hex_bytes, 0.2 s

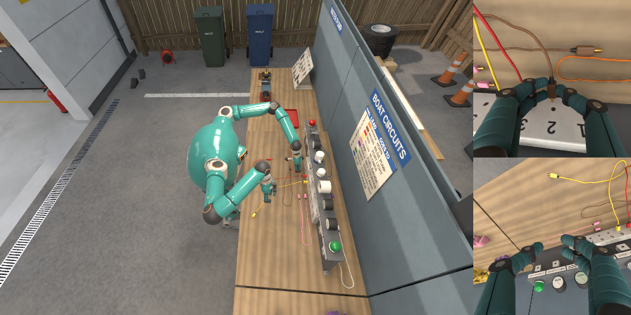R 109 1044 552, 20 97 -10, 41 1 91, 27, tips 0 -22 145, 12 21 146, -12 21 146. L 355 1330 921, 18 98 -12, 15 9 98, 9, tips 0 13 145, 12 -14 146, -12 -13 146. Base. Camera 2197, -5 78 62, 100 7 0

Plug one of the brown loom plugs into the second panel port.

800800800800800800C858008008008008008008008008007F680681A80680580EFFF80081A80D8007F380D8007F380C800800800
